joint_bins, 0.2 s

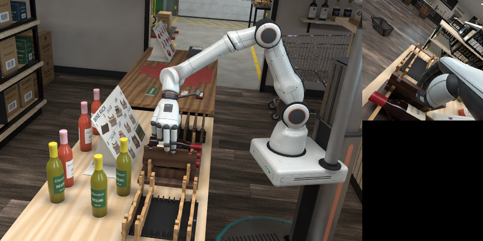R joints 13 21 105 26 73 -131, 585 26 162, -1 4 -100, 30 95 4, 5, tips 22 54 176, 33 80 178, 10 81 177, -14 61 79, -31 60 72. Torso joints 478. Base. Camera 849 1362 897, -20 -89 -41, -98 19 6

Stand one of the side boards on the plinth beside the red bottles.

128 131 129 131 124 126 0 128 128 128 128 128 128 128 128 128 128 128 128 128 128 128 128 128 128 128
